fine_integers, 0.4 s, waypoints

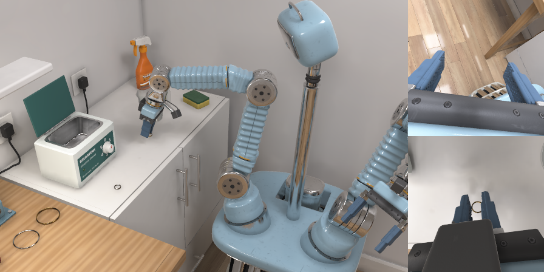R 116 -513 45, 4 -29 -96, -99 -15 0, 19. L 351 254 115, 61 -42 -68, -48 -87 11, 94. Camera 1245 274 921, -75 -37 -55, -45 89 0
11565,-51286,4515,22161,-19135,3315,1938,35141,25403,11473,25635,-6010,10775,9400

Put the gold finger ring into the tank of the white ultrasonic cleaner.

17091,-54688,15408,22449,-18629,3587,1155,35144,25400,11471,25635,-6012,10777,9400
